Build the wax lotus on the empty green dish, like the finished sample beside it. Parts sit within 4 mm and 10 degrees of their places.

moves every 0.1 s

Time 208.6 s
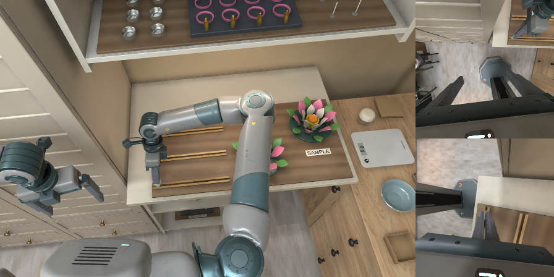C560 R438768359491594468491531595004e528687380 L399703316500600500597500526128e315644305

hold
R501499499
R501494499
R501487499501500500508
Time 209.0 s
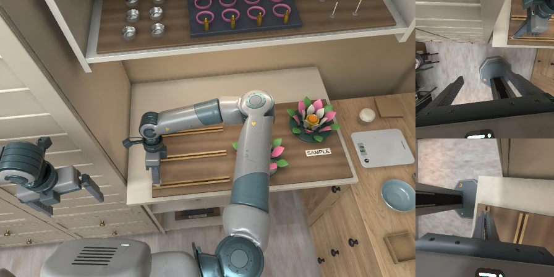C560 R438767359491594467491532594004e528687380 L399703316500600500597500526128e315644305

R500474499
R504465500501502500500
R524463505502511498500e529472493
R548466510503521496500
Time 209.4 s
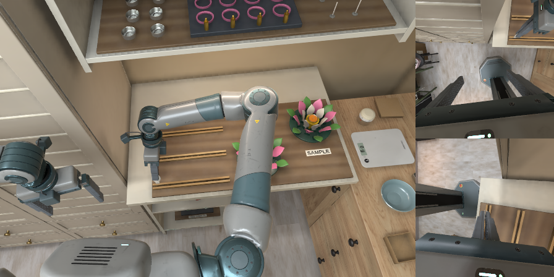C560 R440758359490595469495530595005e531681379 L398703316500600500597500526128e315644305

R567472515505531494500
R576477517506537493500
R578482517506541493500
R578484517506544494500e578490458
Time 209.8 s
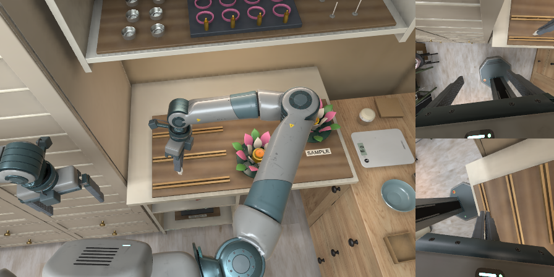C560 R464749364487597480535523591005e557673369 L399703316500600500597500526128e315644305

R577486517506547495500e579494451
R576487517505548497500e576500445
R576488517505549499500e573508439
R576489517504549501500e566513435
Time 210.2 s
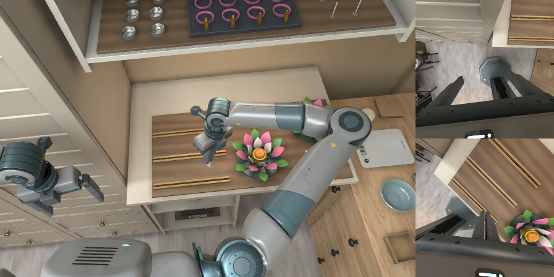C560 R491745370483598495579517559005e584673349 L399703316500600500597500526128e315644305

R576490518504549503500
R577491518504548504500
R578492518503546506500
R578495518503544507500
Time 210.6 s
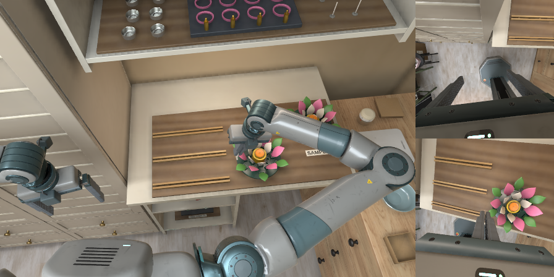C560 R517742376479597510598521507005e603681323 L399703316500600500597500526128e315644305

R578500518502540508500
R574507516502536508500
R556521512501526506500
R534535507501517503500
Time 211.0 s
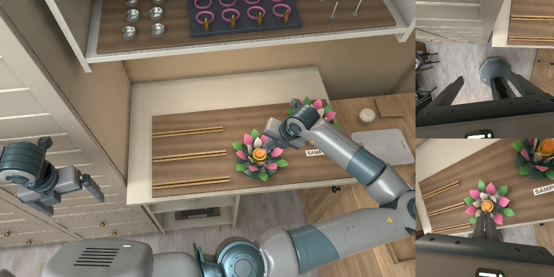C560 R543744381476595522589530466005e612689300 L399703316500600500597500526128e315644305

R514540503e502508488
R504538501
R500528499
R500519498500500500500
